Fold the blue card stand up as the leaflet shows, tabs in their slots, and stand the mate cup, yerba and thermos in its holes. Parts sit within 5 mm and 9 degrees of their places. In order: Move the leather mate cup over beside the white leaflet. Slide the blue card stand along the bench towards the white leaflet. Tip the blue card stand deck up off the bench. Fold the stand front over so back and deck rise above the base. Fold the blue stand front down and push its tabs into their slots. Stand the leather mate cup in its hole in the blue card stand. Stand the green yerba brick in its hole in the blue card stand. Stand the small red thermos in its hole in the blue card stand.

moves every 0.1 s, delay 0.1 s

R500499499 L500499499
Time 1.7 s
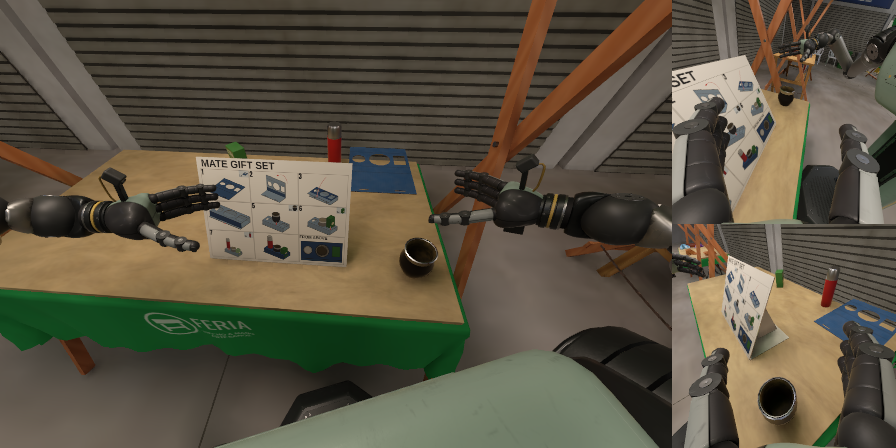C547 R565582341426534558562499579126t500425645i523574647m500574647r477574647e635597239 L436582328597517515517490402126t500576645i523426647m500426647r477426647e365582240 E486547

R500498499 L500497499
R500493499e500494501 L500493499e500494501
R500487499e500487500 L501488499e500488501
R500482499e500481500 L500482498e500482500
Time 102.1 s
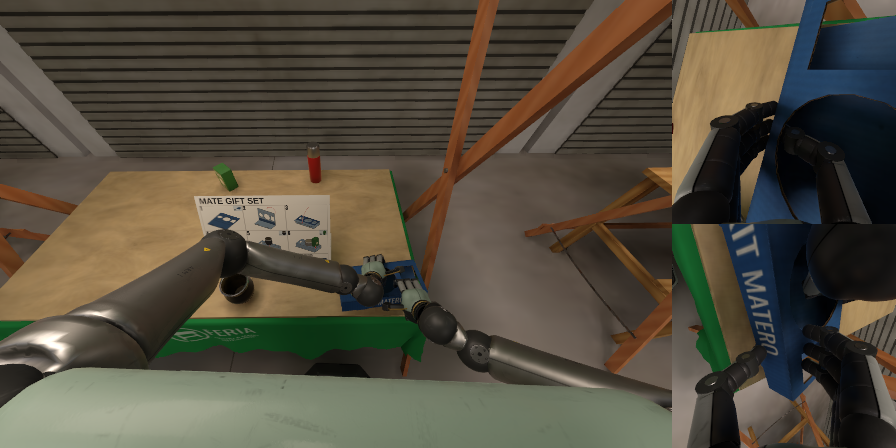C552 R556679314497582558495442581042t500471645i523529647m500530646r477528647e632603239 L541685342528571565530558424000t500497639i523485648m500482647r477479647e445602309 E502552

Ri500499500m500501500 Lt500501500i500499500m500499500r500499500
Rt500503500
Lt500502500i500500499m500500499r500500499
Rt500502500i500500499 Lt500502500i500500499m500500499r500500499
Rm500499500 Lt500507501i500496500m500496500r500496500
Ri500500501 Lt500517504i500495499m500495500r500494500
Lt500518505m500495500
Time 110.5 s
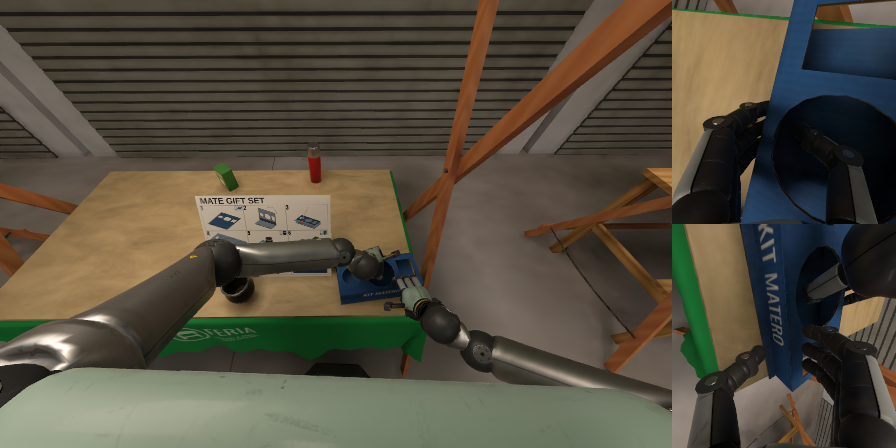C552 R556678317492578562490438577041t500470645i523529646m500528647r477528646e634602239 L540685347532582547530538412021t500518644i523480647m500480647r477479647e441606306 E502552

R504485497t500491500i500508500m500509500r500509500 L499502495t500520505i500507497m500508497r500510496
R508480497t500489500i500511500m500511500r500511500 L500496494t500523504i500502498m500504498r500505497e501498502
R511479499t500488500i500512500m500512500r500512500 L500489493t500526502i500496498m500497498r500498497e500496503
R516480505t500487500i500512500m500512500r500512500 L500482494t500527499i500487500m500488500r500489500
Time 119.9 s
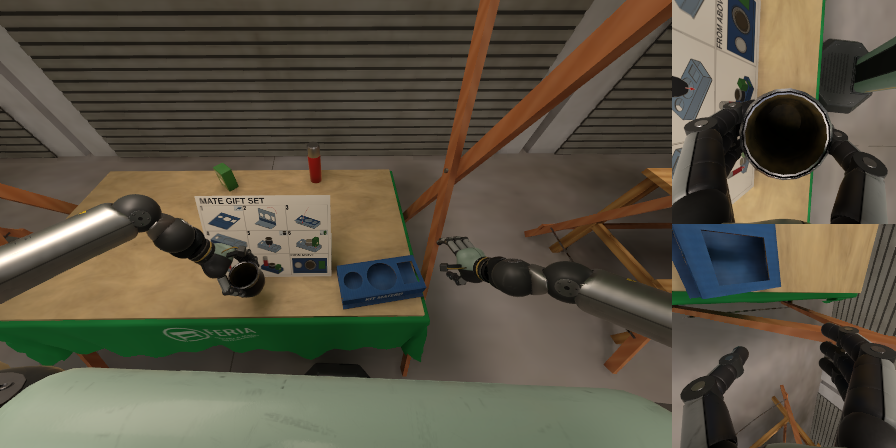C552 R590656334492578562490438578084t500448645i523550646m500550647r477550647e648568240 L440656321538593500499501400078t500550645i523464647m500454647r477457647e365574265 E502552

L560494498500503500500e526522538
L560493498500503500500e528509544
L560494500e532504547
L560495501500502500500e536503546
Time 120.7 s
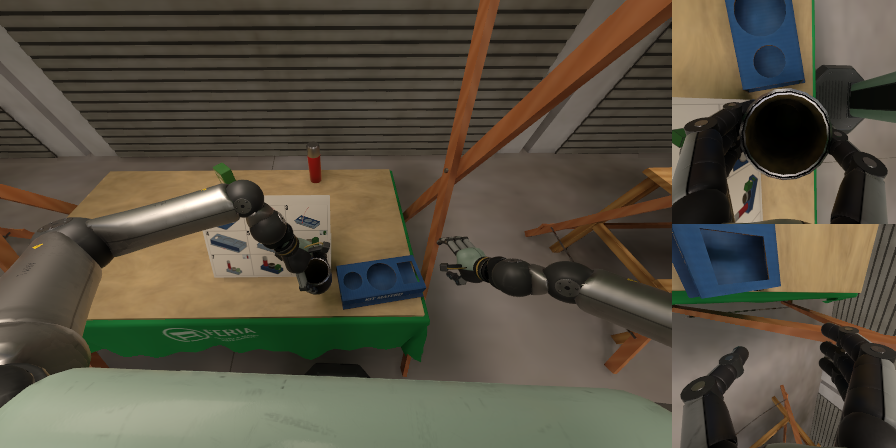C552 R590656334491578562490438578084t500448645i523550646m500550647r477550647e648567239 L495653322537593496491500400078t500550645i523464647m500454647r477457647e398582304 E502552

L551499507500503500500
L550500508
L551500510501502499500
L551501510501503499500
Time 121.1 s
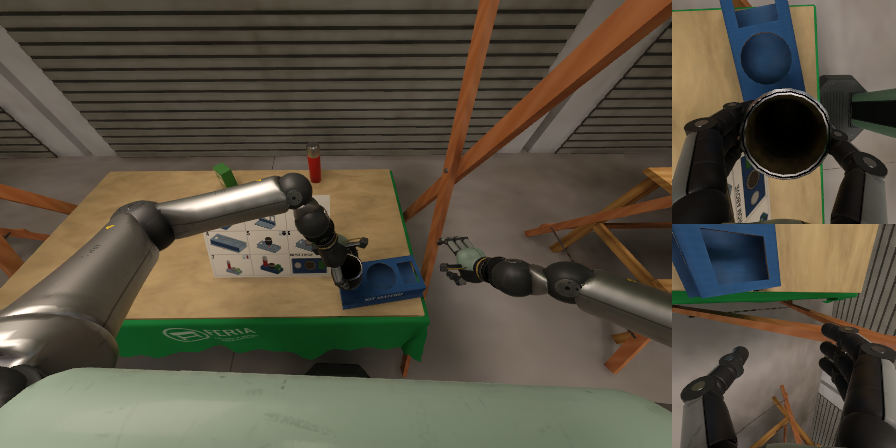C552 R590656334491578562490438578084t500448645i523550646m500550647r477550647e647567239 L514653325537593495488499401078t500550645i523464647m500454647r477457647e414584312 E502552

L549501510
L545500510500502500500e547494510
L535500508e537493507
L522500504
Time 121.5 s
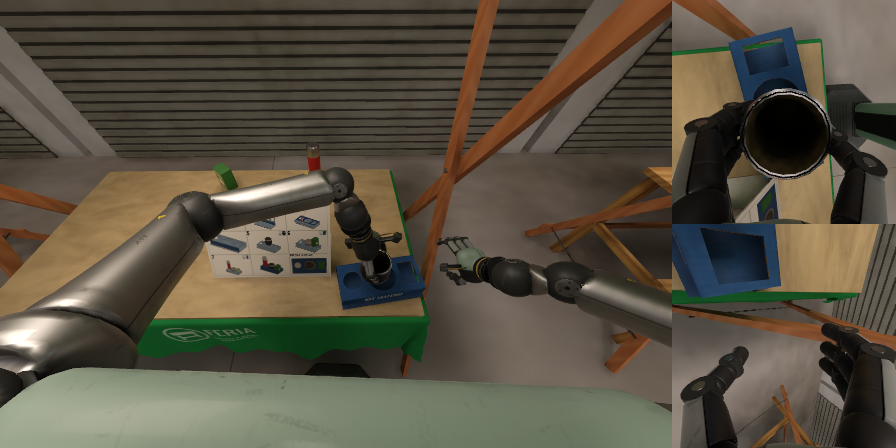C552 R590656334491578562490438578084t500448645i523550646m500550647r477550647e647567239 L537654330537593493484499401078t500550645i523464647m500454647r477457647e439583318 E502552

L509499501501500499500
hold
hold
hold
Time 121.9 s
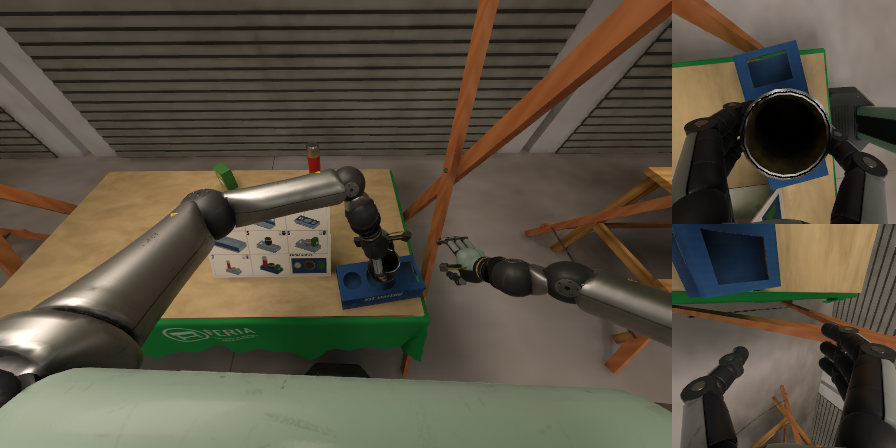C552 R590656334491578562490438578084t500448645i523550646m500550647r477550647e647567239 L540654331537593494484500401078t500550645i523464647m500454647r477457647e442583318 E502552

hold
hold
hold
L498498499
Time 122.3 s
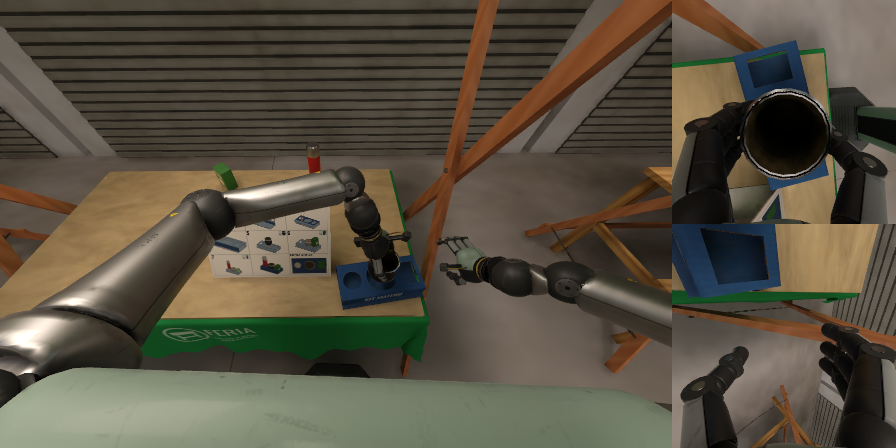C552 R590656334491578562490438578084t500448645i523550646m500550647r477550647e647567239 L540654331537593494484500401078t500550645i523464647m500454647r477457647e442583318 E502552

hold
hold
hold
L502504501500500501500
L505509501500500502500
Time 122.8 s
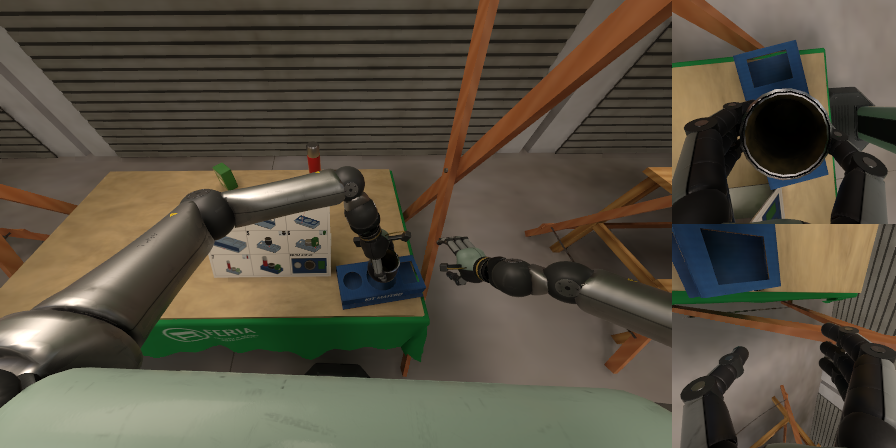C552 R590656334491578562490438578084t500448645i523550646m500550647r477550647e647567239 L539654331537593494484500401078t500550645i523464647m500454647r477457647e442583318 E502552

L504513500
L501515499
L498517500
L498517500
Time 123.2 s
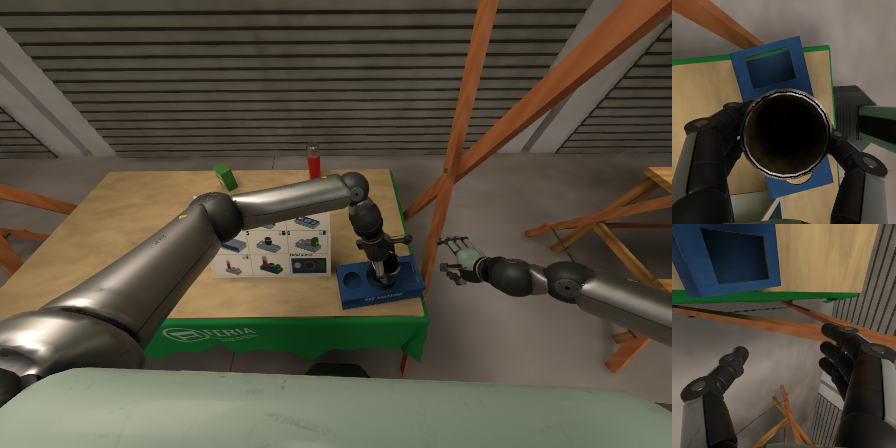C552 R590656334491578562490438578084t500448645i523550646m500550647r477550647e647567239 L541660332535593494484500401078t500550645i523464647m500454647r477457647e445585318 E502552

L499516500
L499515500
L499513500
L499509499
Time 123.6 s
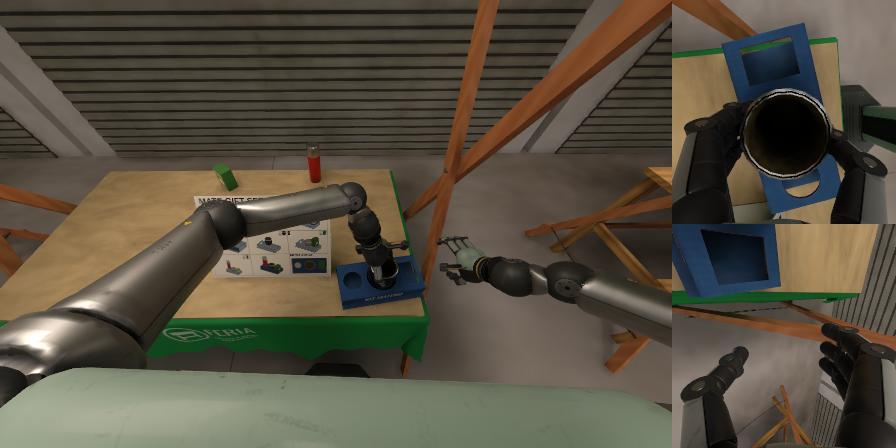C552 R590656334491578562490438578084t500448645i523550646m500550647r477550647e647567239 L541668332536593494484500401078t500550645i523464647m500454647r477457647e446588316 E502552

L499505499
L499503499
hold
hold
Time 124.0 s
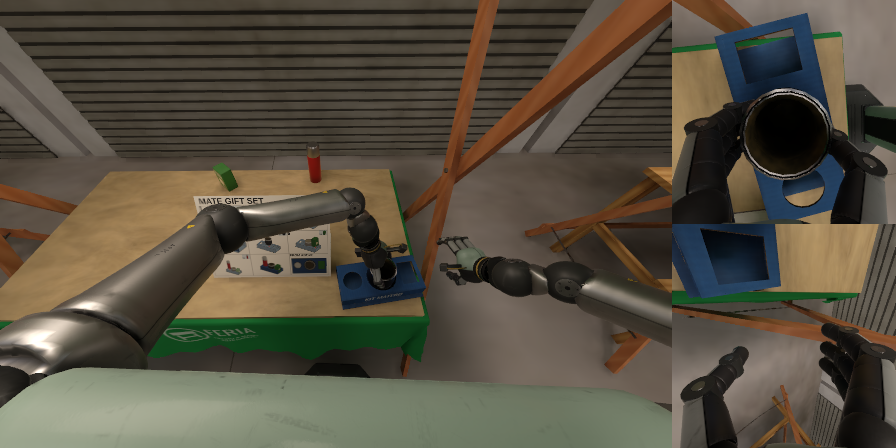C552 R590656334491578562490438578084t500448645i523550646m500550647r477550647e647567239 L541671332536593494484500401078t500550645i523464647m500454647r477457647e446590315 E502552

L499500499t500481499i500510499m500511500r500510500
Lt500494500i500503500m500504500r500503500
Lt500501500i500499500m500499500r500499500
hold
Li500499500m500499500r500499500
Lt500501500i500499500m500499500r500499500
Lt500502500i500497500m500497500r500497500
Lt500506500i500491500m500493500r500492500
Lt500510500i500485500m500491500r500489500
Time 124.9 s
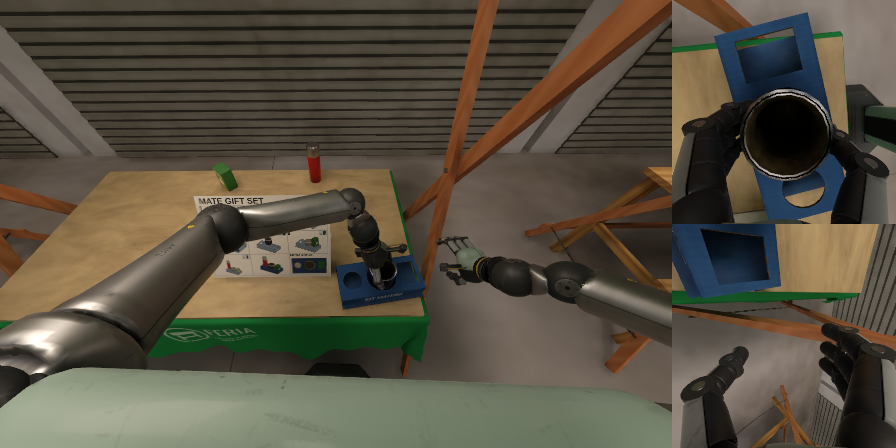C552 R590656334491578562490438578084t500448645i523550646m500550647r477550647e647567239 L541671332536593494484500401085t500553645i523461647m500451647r477454647e446590315 E502552

Lt500511500i500481500m500489500r500488500
Lt500506500m500493500
Lt500501500m500497500
Lt500498500
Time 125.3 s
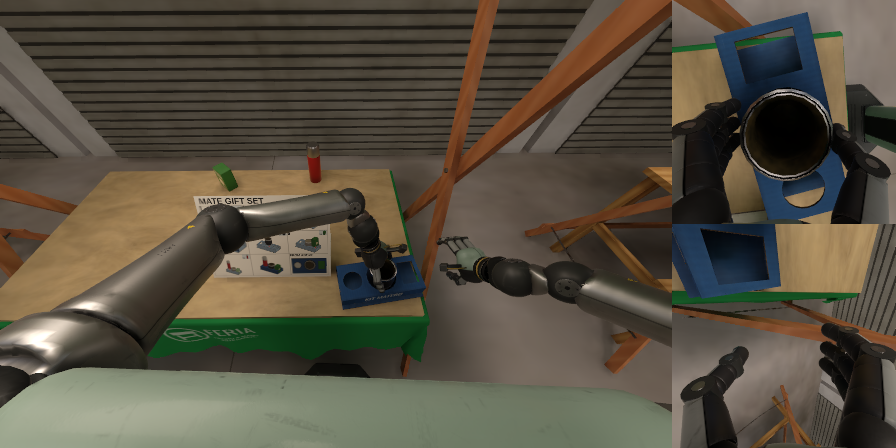C552 R590656334491578562490438578084t500448645i523550646m500550647r477550647e647567239 L541671332536593494484500401105t500563645i523443647m500440647r477442647e446590315 E502552

hold
L499497499
L499489499
L499479499
L499467499e499482508
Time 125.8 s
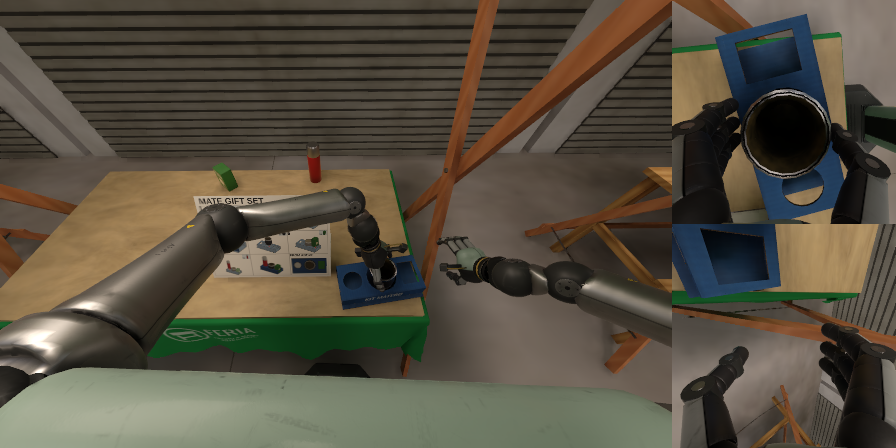C552 R590656334491578562490438578084t500448645i523550646m500550647r477550647e647567239 L541670332536593494484500401102t500560645i523441647m500441647r477441647e446590316 E502552

L497460499
R501497497499502502500 L487460496
R502494496497503505500 L475465493500499499500
R503491494495505508500 L457476490500497497500e451486500
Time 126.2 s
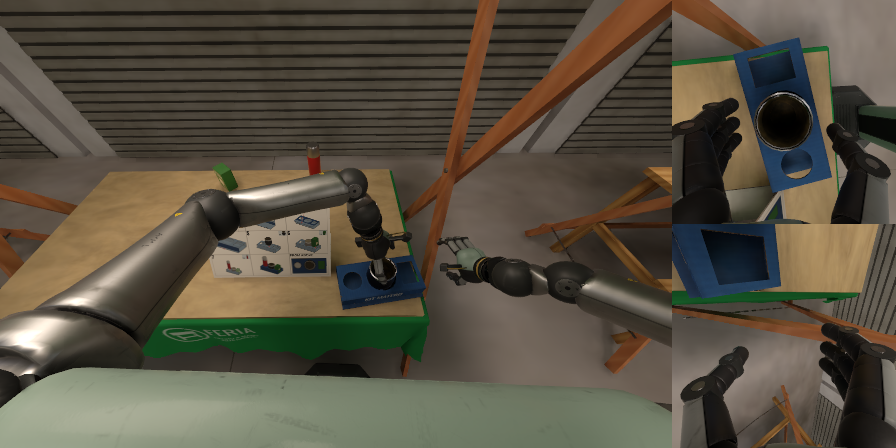C552 R590656333491579561493439579084t500448645i523550646m500550647r477550647e647566239 L537652331536593494484500401103t500560645i523441647m500441647r477441647e438581319 E502552

R504489493493506509500 L441488486499497496500e435491492
R504488492493507510500 L434492484499497496500e429497482
R504489492493507511500 L435494483499497496500e431500474
R505489492493507511500 L436494484499496497500e435497469
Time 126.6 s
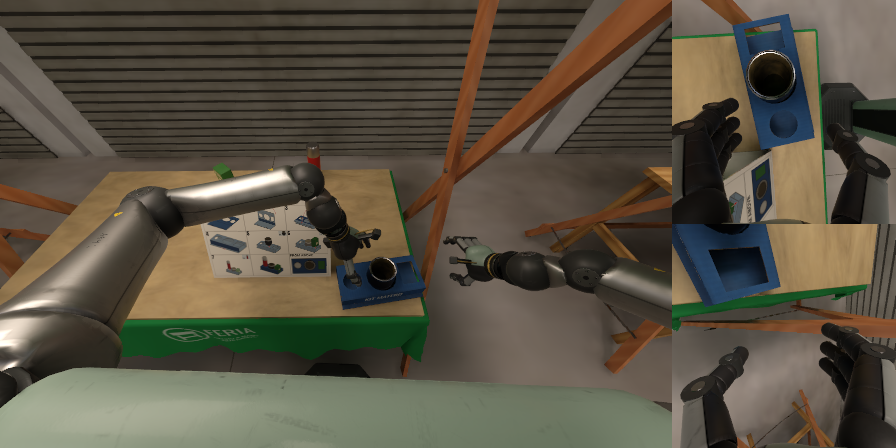C552 R592652330484583554508447584084t500448645i523550646m500550647r477550647e649559237 L513647326541591496489501401103t500560645i523441647m500441647r477441647e409579312 E502552

R507489492493507511500 L435495485499495497500e435495461
R506489492493507511500 L435495488499495497500
R505489492493506511500 L434496488499494498500
R504489493493506511500 L434496490500493499500
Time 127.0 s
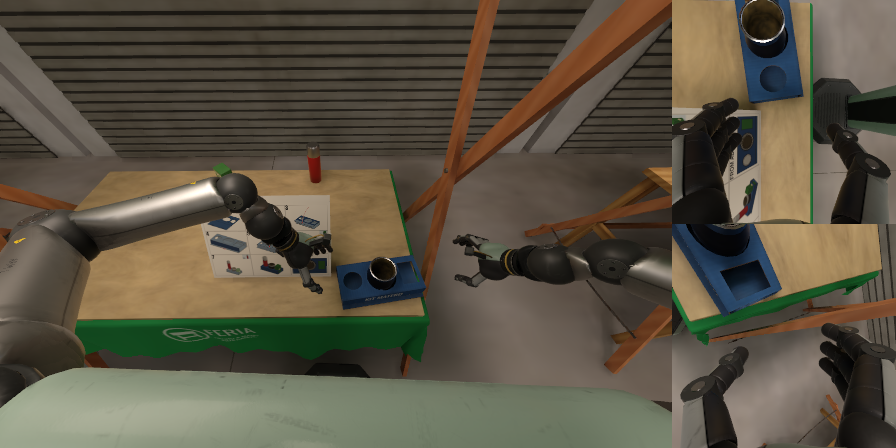C552 R595648328477585548524457587084t500448645i523550646m500550647r477550647e649553236 L489645321545589498496500400103t500560645i523441647m500441647r477441647e387577298 E502552

R505489493493507511500 L433496491500492499500
R505490492493507510500 L434497493499491499500
R506490492493506510500 L435497494499490500500
R506490492493506511500 L435498495500489501500
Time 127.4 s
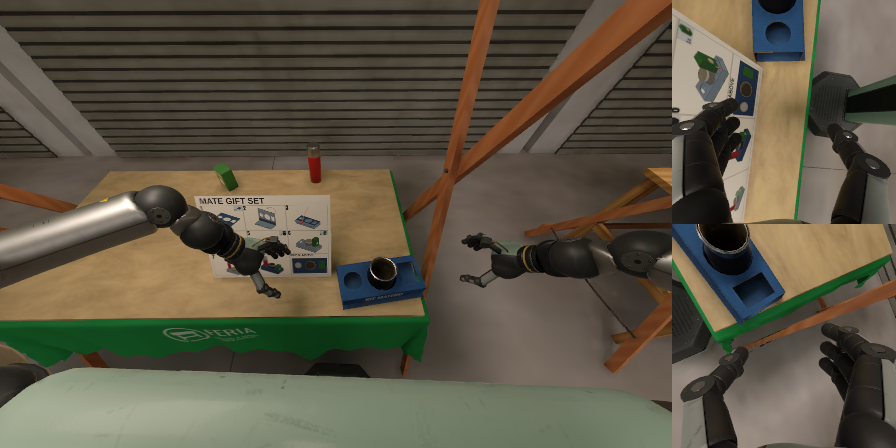C552 R597643325468585541539472588084t500448645i523550646m500550647r477550647e649546234 L460643318546588504508500400103t500560645i523441647m500441647r477441647e367568273 E502552

R506490492493507511500 L435498496500489500500
R505490492493507511500 L434498496500489500500
R505490492493506511500 L434497496500489501500
R505492494494505509500 L439497495500490501500
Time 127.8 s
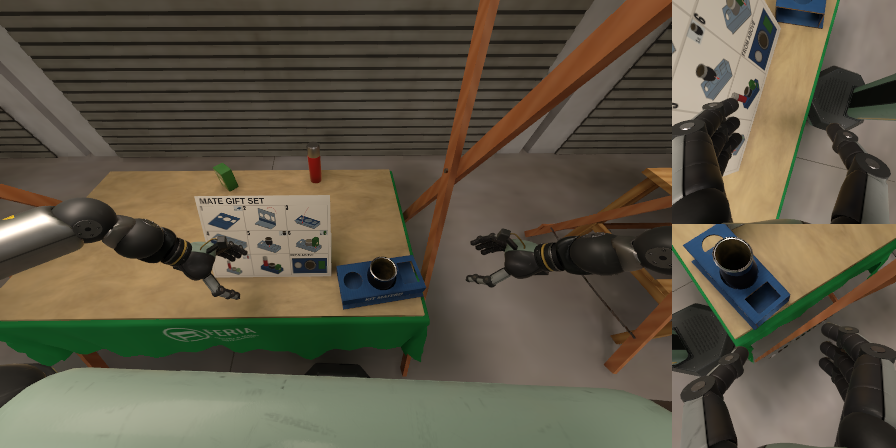C552 R600639321456583535552491585084t500448645i523550646m500550647r477550647e649540231 L428642316544589512526500404103t500560645i523441647m500441647r477441647e358552245 E502552

R503494496496504506500 L446498496500491500500
R502497498498502503500 L459499497500493500500
L474499498500496500500
R500500499 L488499499500498501500
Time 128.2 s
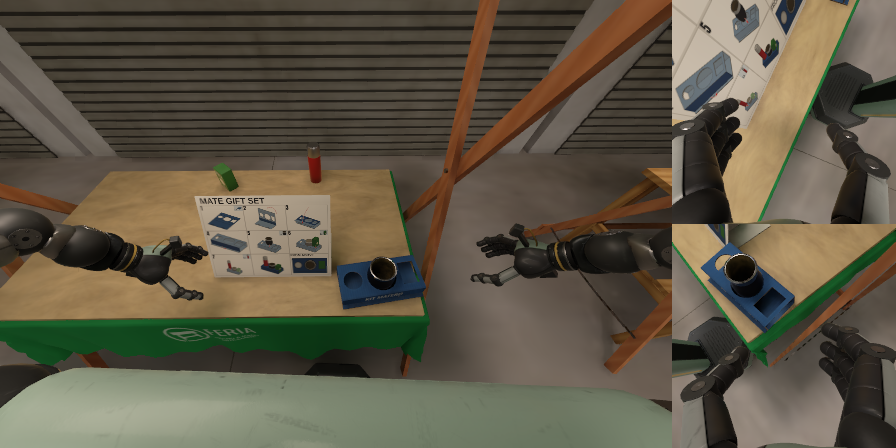C552 R601637320452581533556499583084t500448645i523550646m500550647r477550647e649539231 L408641315542589517537500407103t500560645i523441647m500441647r477441647e358546237 E502552

hold
L500499499
hold
hold
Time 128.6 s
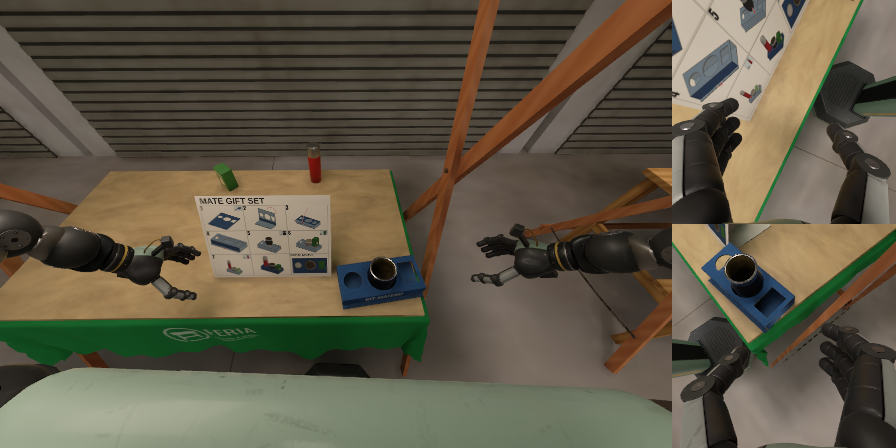C552 R601637320452581533556500583084t500448645i523550646m500550647r477550647e649539231 L405641315541589518539501408103t500560645i523441647m500441647r477441647e358545236 E502552

hold
hold
L501500499
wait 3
B501502500
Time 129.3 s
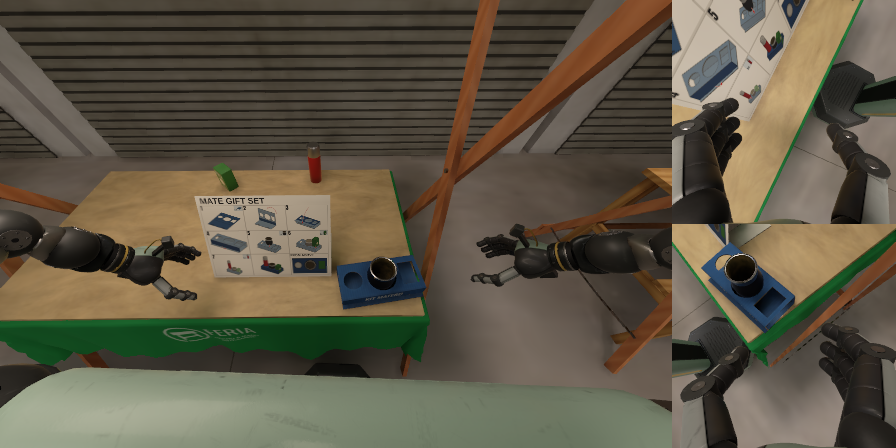C552 R601637320452581533556500583084t500448645i523550646m500550647r477550647e649539231 L405641315541589518539501408103t500560645i523441647m500441647r477441647e358545236 E502552

B505508501
B511517502
B517526502
B523534503
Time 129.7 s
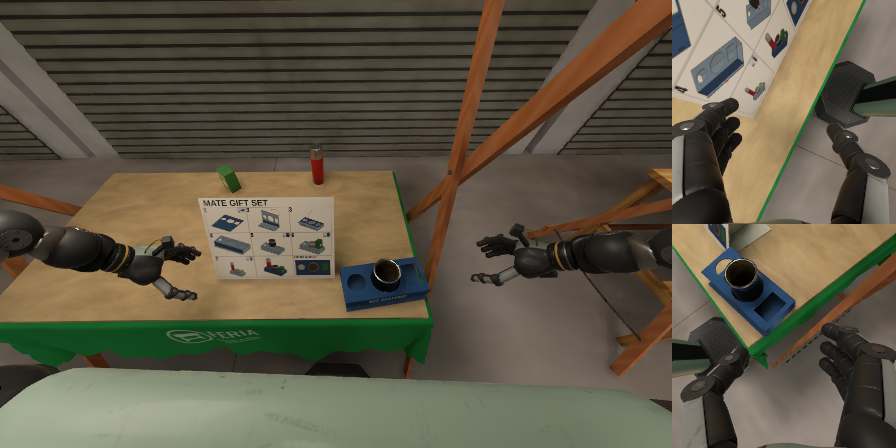C552 R600637321451581533556500583084t500448645i523550646m500550647r477550647e648539231 L404641315541589518539501408103t500560645i523441647m500441647r477441647e357546236 E502552

B527541504
B530546504
B533551504
B535554505
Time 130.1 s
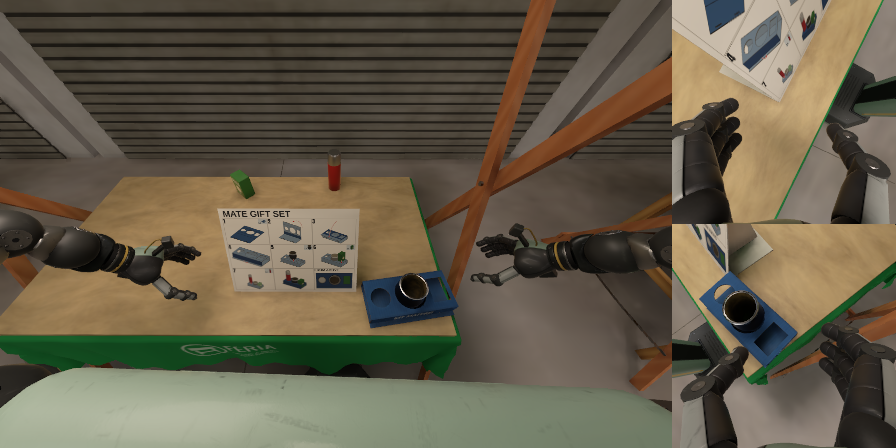C552 R601637320452581533556500583084t500448645i523550646m500550647r477550647e651539229 L405641315541589518539501408103t500560645i523441647m500441647r477441647e360545234 E502552

B536555505
B537556505
B536554505
B534551505
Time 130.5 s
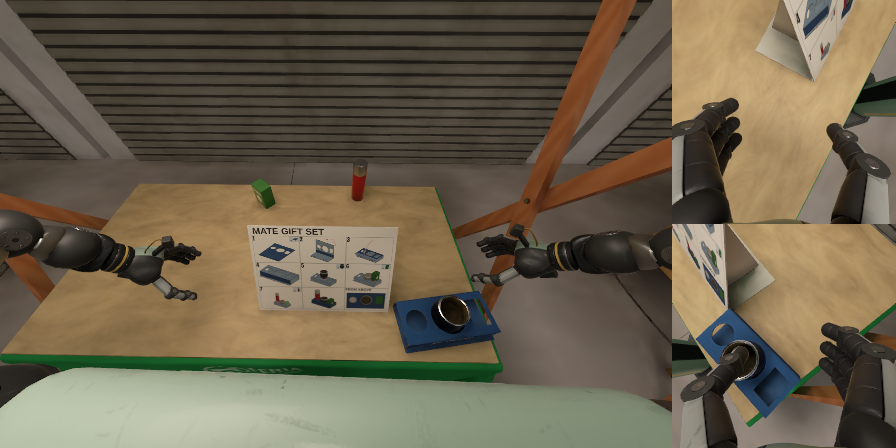C552 R601637320452581533556500583084t500448645i523550646m500550647r477550647e649539230 L405641315541589518539500408103t500560645i523441647m500441647r477441647e358545236 E502552

B531547504
L502498498500500500500 B527542504
L501498498 B523536503
B518528502
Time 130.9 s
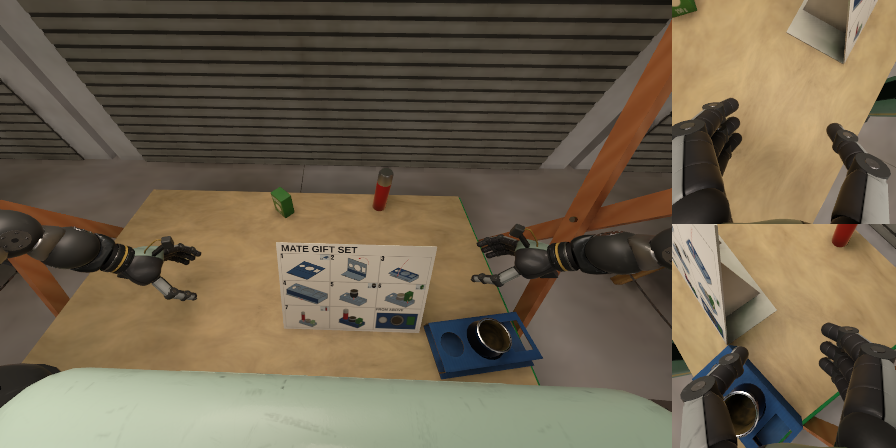C552 R601636320452581533556499583084t500448645i523550646m500550647r477550647e651538228 L405642314542589518539500408103t500560645i523441647m500441647r477441647e361545234 E502552

L502498498 B513520502
B507511501
hold
hold
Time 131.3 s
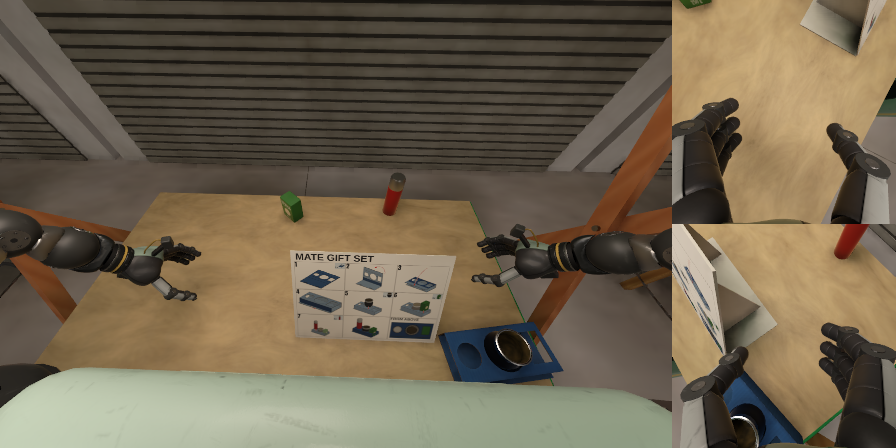C552 R602636320452581533556499583084t500448645i523550646m500550647r477550647e650538230 L406641314542589518539500408103t500560645i523441647m500441647r477441647e359545235 E502552

hold
hold
hold
hold
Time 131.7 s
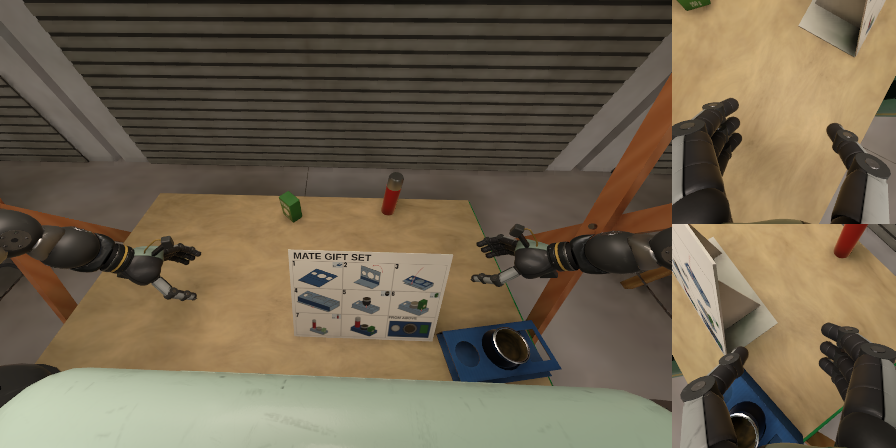C552 R601637320452581533556500583084t500448645i523550646m500550647r477550647e648539231 L405641315541589518539500408103t500560645i523441647m500441647r477441647e357545236 E502552

hold
hold
hold
hold
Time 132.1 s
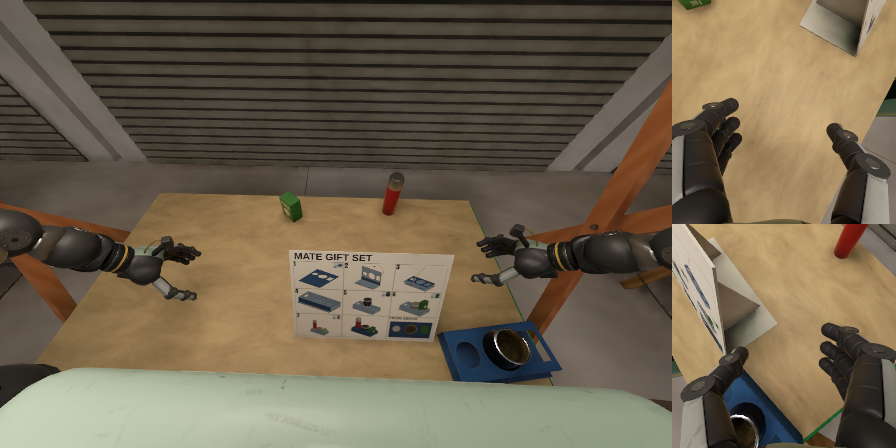C552 R601637320452581533556500583084t500448645i523550646m500550647r477550647e649539231 L405641315541589518539500408103t500560645i523441647m500441647r477441647e358545236 E502552

R497497508500501500500 L504500508500499500500t500499500
R494495519500503500500 L508500520500497500500t500495501i500502500m500502500r500501500
R490492534500504500500 L514501534500495500500t500499500i500501500m500501500
R487489546500506500500 L520501546500493500500t500498500
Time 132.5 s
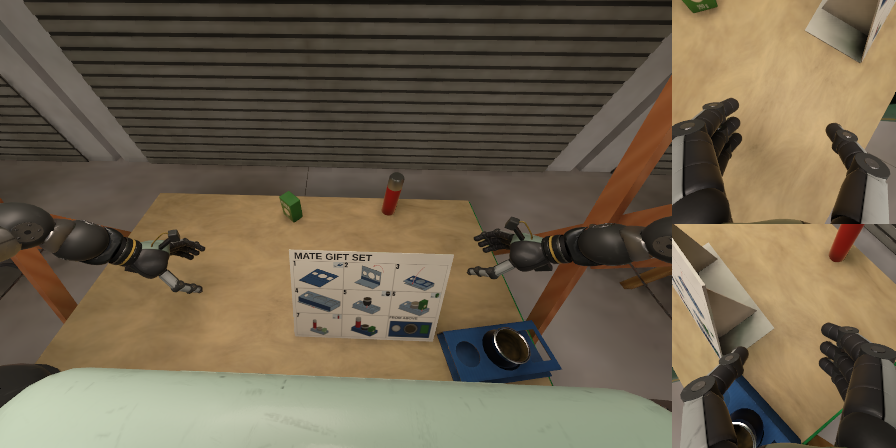C552 R599635329453581535559499581084t500448645i523550646m500550647r477550647e650547235 L408642324541589519543500410099t500558645i523442647m500441647r477441647e358550243 E502552

R485487554500507500500 L524500554500492500500t500502500
R484486557500507500500 L526500558500491500500
R482487557500508500500e480548556 L526501557500491500500
R480488558500508500500e475533560 L527501557501492500500
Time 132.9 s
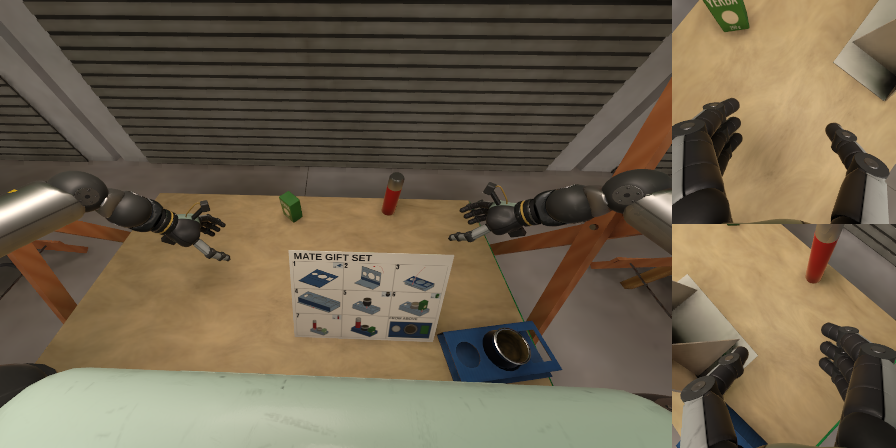C552 R591630353456581539567500574084t500448645i523550646m500550647r477550647e644573254 L419642348538589524554499416101t500560645i523442647m500441647r477442647e362564264 E502552

R477489558499508499500e470523562 L528502557501492501500e527520553
R474492557499509498500 L530503556501493501500e531516553
R472496557498510498500 L532503556501494500500e536514552
R471498556497510498500 L533505554500494500500e541512551
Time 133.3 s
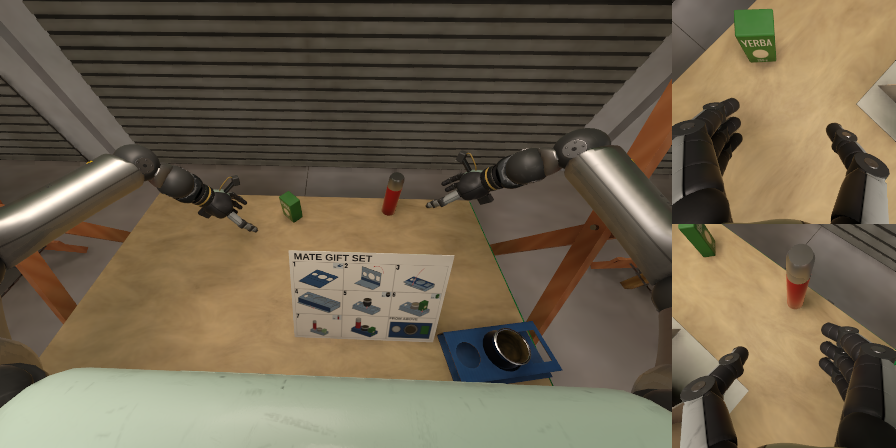C552 R582627376462582542575501566084t500448645i523550646m500550647r477550647e634579274 L430644370536589528562500421101t500560645i523442647m500441647r477442647e372570281 E502552

R469500555497510497500 L534505553501494500500e545508549
R467502553497510496500 L534505553501495501500
R469503548497510496500 L532505548501496501500
R473503543497509497500 L529504542501496500500
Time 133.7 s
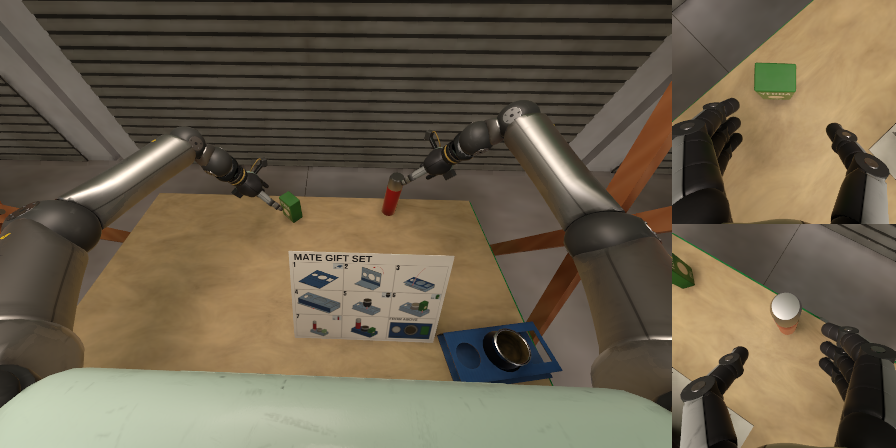C552 R568628400471586542583501555084t500448645i523550646m500550647r477550647e614577298 L445647394534589530567499426101t500560645i523442647m500441647r477442647e391574302 E502552

R480502532498507498500 L521503532
R488501519499505498500 L513501520501498501500
R495501507 L506499508
R499499501
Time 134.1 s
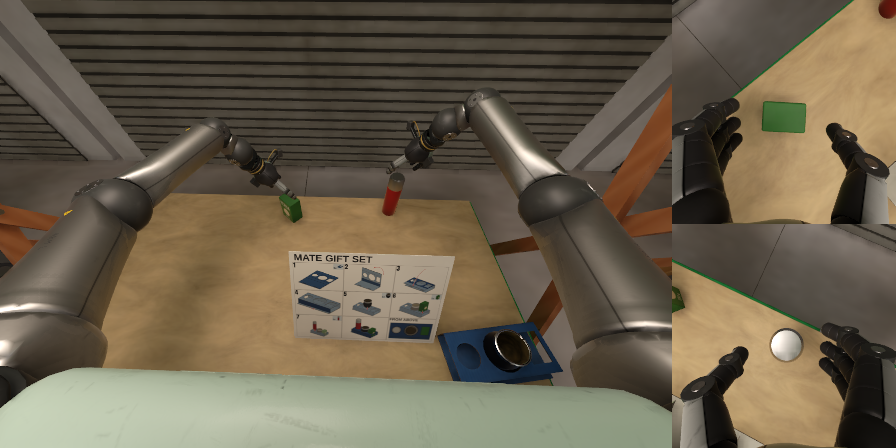C552 R560629412478589541588500548084t500448645i523550646m500550647r477550647e595570310 L454648406532589531570499429101t500560645i523442647m500441647r477442647e409573312 E502552

L500499498501500500500
hold
R500501499 L500501499
R500508499 L502508500
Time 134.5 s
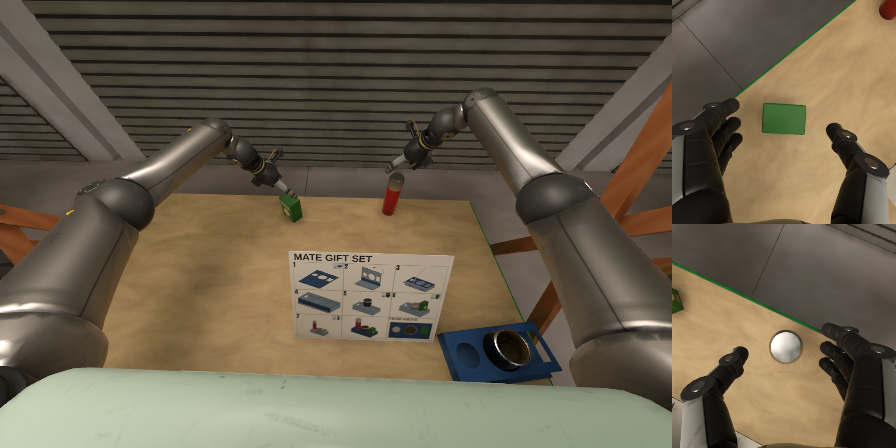C552 R561629413478588541588500547084t500448645i523550646m500550647r477550647e594569311 L454648407532589532570500429101t500560645i523442647m500441647r477442647e409573313 E502552

R499516499 L504516500
R499524500501500501500 L505524500500499500500
R500528500 L503528500
R500529499 L503529499
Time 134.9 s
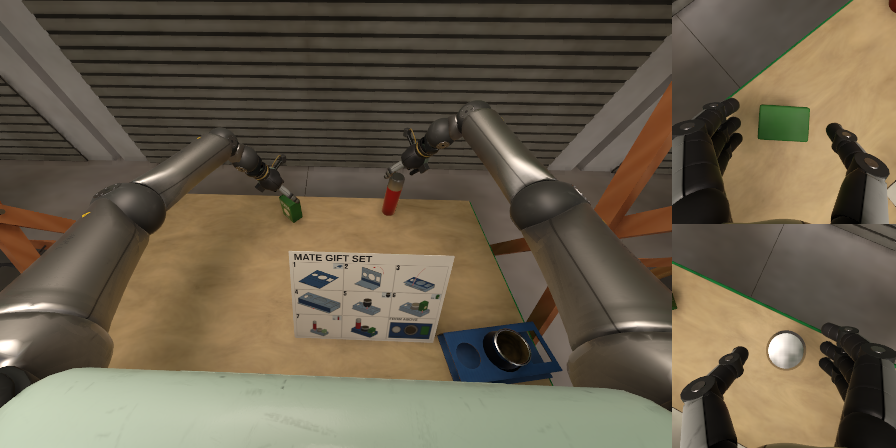C552 R560638414477588542588500547084t500448645i523550646m500550647r477550647e593572311 L455657408532589532571500429101t500560645i523442647m500441647r477442647e413576314 E502552

R500526499 L501526499
R500523498 L500522498
R500517498 L500517498
R500509497 L500509498
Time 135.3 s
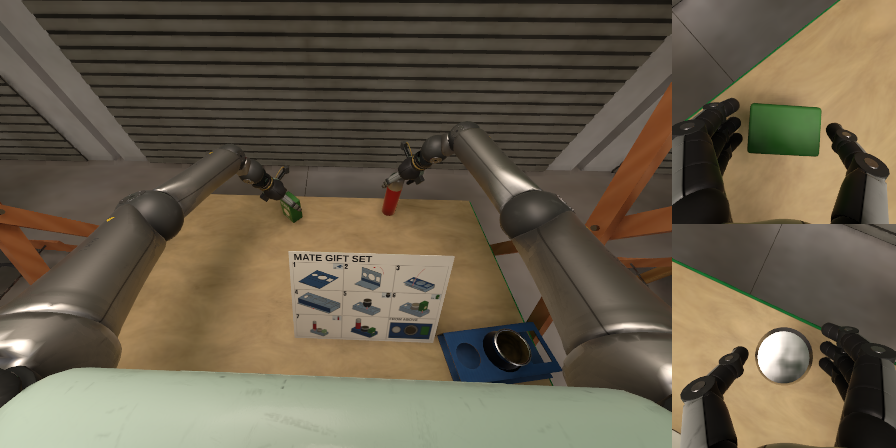C552 R560650414477588542588500547084t500448645i523550646m500550647r477550647e591578310 L455669408532589532571500429101t500560645i523442647m500441647r477442647e419581314 E502552

L500502497
R500498498
Rt500504500i500498500m500499500r500498500 Lt500498500i500501500m500501500r500501500
Rt500507500i500495500m500496500r500495500 Lt500495500i500505500m500504500r500504500
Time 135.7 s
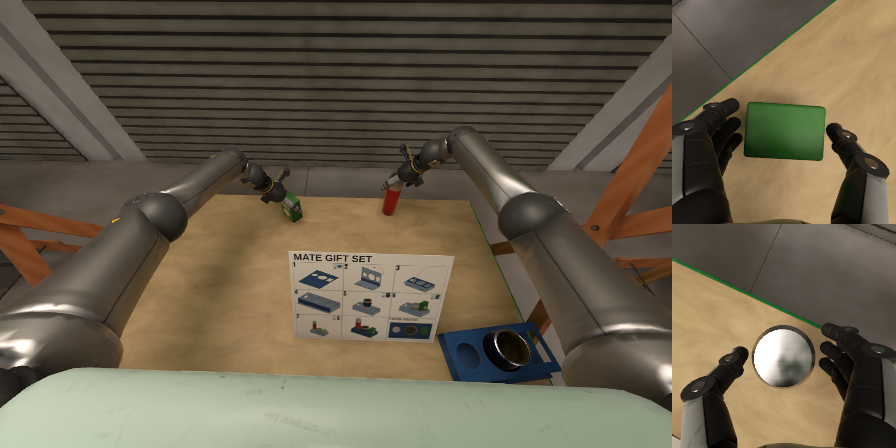C552 R560650414477588542588500547084t500448645i523550646m500550647r477550647e591579310 L455670408532589532571500429101t500560645i523442647m500441647r477442647e419582314 E502552

hold
R500499498t500503500i500495500m500495500r500495500 Li500505500m500505500r500504500
Ri500495500m500495500r500495500 Li500505500m500505500r500504500
Ri500495500m500495500r500495500 Lt500498500i500505500m500505500r500504500
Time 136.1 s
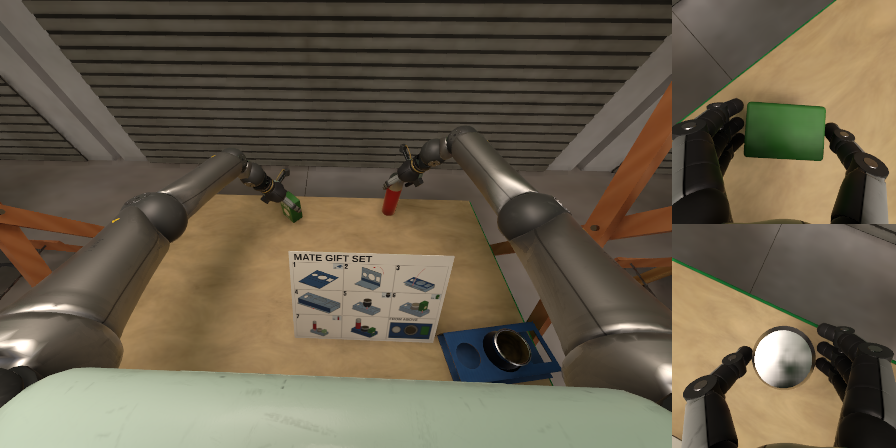C552 R560651414477588542588500547074t500454645i523545646m500546647r477545647e591579310 L455670408532589532571500429093t500556645i523447647m500446647r477446647e420582314 E502552

Rt500501500i500495500m500495500r500495500 Lt500498500i500505500m500505500r500505500
Rt500503500i500495500m500495500r500495500 Lt500497500i500505500m500505500r500505500
Ri500495500m500495500r500495500 Lt500496500i500505500m500505500r500505500
Rt500504500i500495500m500495500r500495500 Lt500496500i500505500m500505500r500505500
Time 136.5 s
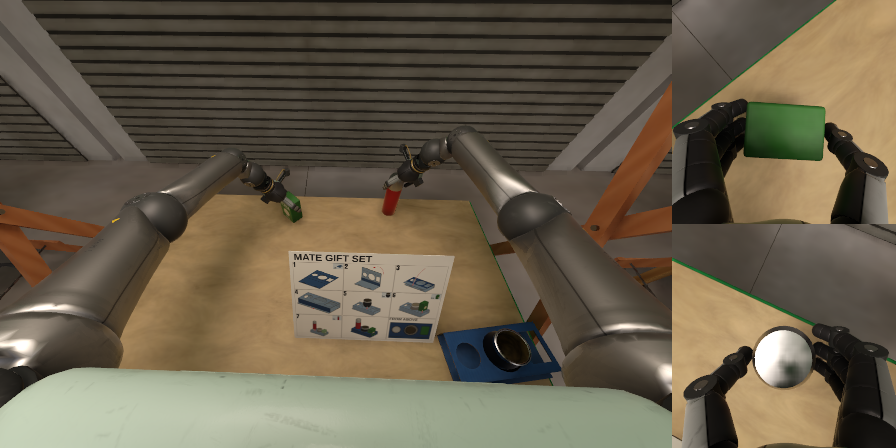C552 R560650414477588542588500547068t500455645i523539646m500540647r477539647e591579310 L455670408532589532571500429085t500554645i523453647m500452647r477451647e420582314 E502552

Rt500505500i500495500m500495500r500495500 Lt500496500i500505500m500505500r500505500
Ri500495500m500495500r500495500 Lt500496500i500505500m500505500r500505500
Rt500505500i500495500m500495500r500495500 Lt500496500i500499500m500505500r500505500
Rt500505500i500495500m500499500r500495500 Lt500495500i500499500m500505500r500505500
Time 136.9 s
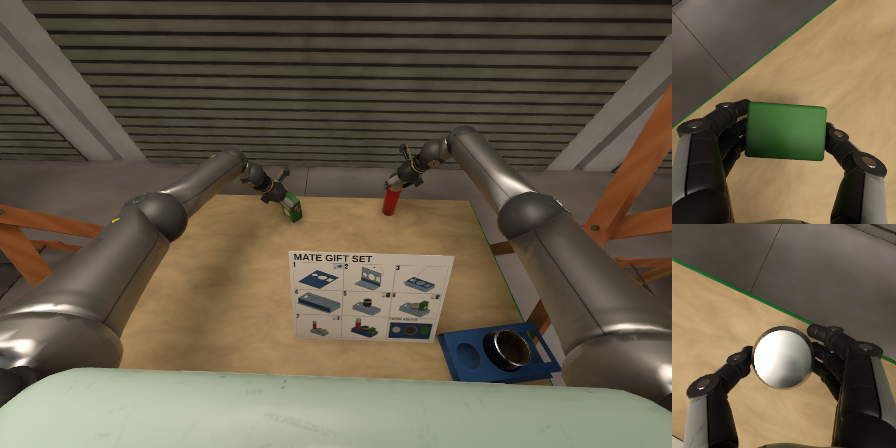C552 R560651414477588542588500547058t500459645i523534646m500535647r477534647e591579310 L455670408532589532571500429076t500550645i523457647m500457647r477456647e420582314 E502552

Rt500505500i500495500r500495500 Lt500495500m500501500r500505500
Rt500501500i500495500r500495500 Lt500499500i500501500r500501500
Ri500495500r500500499 Lt500491500i500505500m500505500r500504500
Ri500495500 Lt500483498i500510499m500510499r500509499
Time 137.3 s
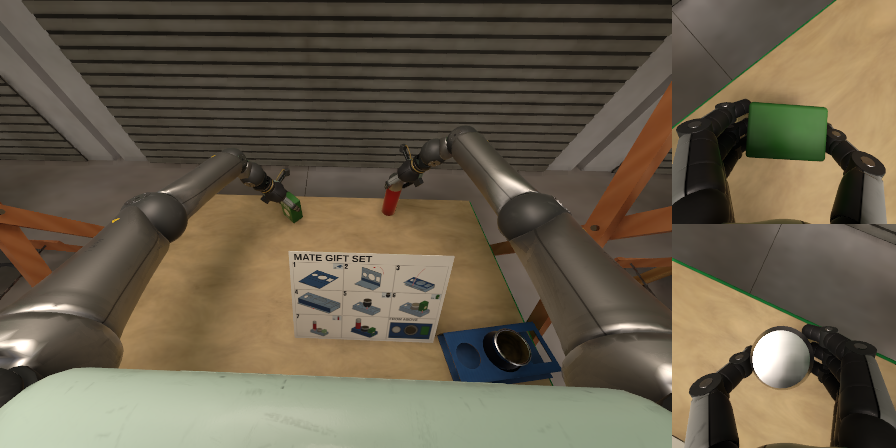C552 R560650414477588542588500547056t500462645i523528646m500535647r477531647e591579310 L455670408532589532571500429073t500548645i523456647m500458647r477458647e420582314 E502552

Ri500495500 Lt500477497i500512499m500513499r500512499
Ri500495500 Lr500512499
Rt500505499i500499499m500498499r500499500 Lt500477497i500513499m500515499r500514499
Rt500514498i500495499m500493499r500494500 Lm500515498r500514498
Rt500522495i500492497m500489498r500490499
Rt500522494i500489497m500488498r500489498 Li500512499m500514498
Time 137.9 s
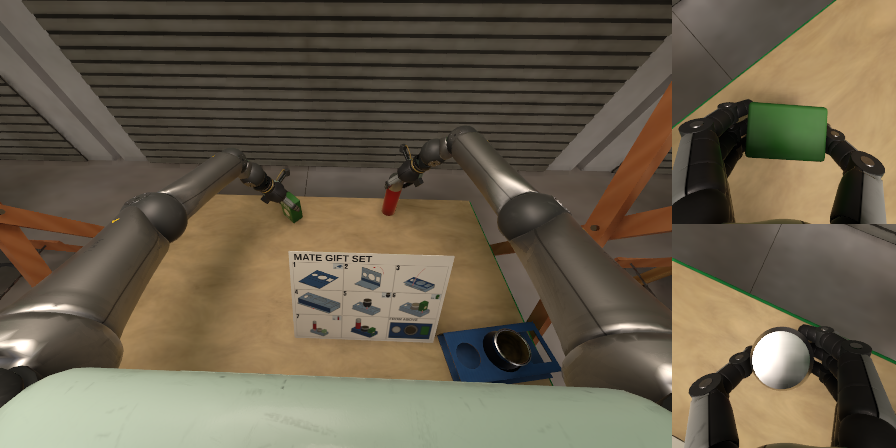C552 R560651414477588542588500547054t500463645i523525646m500534646r477531646e591579310 L455670408532589532571500429070t500546645i523459647m500459647r477459647e419582314 E502552

Rt500522494i500488496m500486497r500487497
Ri500488497
hold
Rm500486498
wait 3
R500498497 L500498497
R500497496 L500497496
hold
